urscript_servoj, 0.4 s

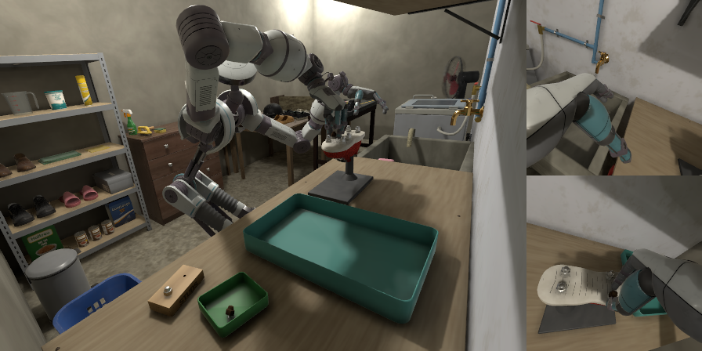R joints 4 135 49 126 90 -88 117, 631 -233 223, 2 3 -100, 65 -76 -1, 9, tips 22 37 154, 23 80 155, 9 53 90. L joints 81 33 -7 113 55 -89 61, 796 208 222, 19 -71 -68, -97 -23 -3, 119, tips 21 13 152, 30 -130 154, 6 -130 154. Torso joints 288. Camera 648 -1240 467, -27 89 -37, 96 25 -8
servoj([0.0697, 2.3611, 0.8494, 2.2029, 1.5790, -1.5350, 2.0460]) # right
rq_move(235) # right
set_thumb([0.022, 0.037, 0.154]) # right
set_index([0.023, 0.080, 0.155]) # right
set_middle([0.009, 0.053, 0.090]) # right
servoj([1.4074, 0.5758, -0.1143, 1.9745, 0.9591, -1.5459, 1.0709]) # left
rq_move(0) # left
set_thumb([0.021, 0.013, 0.152]) # left
set_index([0.030, -0.130, 0.154]) # left
set_middle([0.006, -0.130, 0.154]) # left
set_torso([0.288])

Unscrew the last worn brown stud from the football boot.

servoj([0.0085, 2.5597, 0.8081, 2.0057, 1.9260, -1.7652, 2.6415]) # right
rq_move(247) # right
set_thumb([0.021, 0.042, 0.154]) # right
set_index([0.024, 0.075, 0.155]) # right
set_middle([0.008, 0.054, 0.093]) # right
servoj([1.4058, 0.5749, -0.1152, 1.9762, 0.9577, -1.5452, 1.0718]) # left
set_torso([0.289])
